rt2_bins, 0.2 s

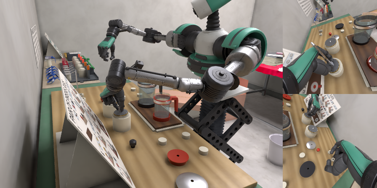R 513 -279 223, -1 0 -100, 77 64 0, 11, tips 17 28 106, 17 66 108, 7 43 74, -10 40 66, -22 39 60. L 572 105 117, -30 -6 -95, -24 97 1, 7, tips 13 -37 123, 23 -58 125, 6 -60 125, -10 -43 56, -22 -42 51. Base. Camera 800 831 466, -38 -85 -36, -92 40 1

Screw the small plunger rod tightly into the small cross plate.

0 128 128 128 128 128 128 225 128 128 128 128 128 128 128 128 128 128 128 128 128 128 128 127 128 128 128 128 208 255 129 129 129 128 128 128 128 128 128 128 128 128 128 128 128 128 128 128
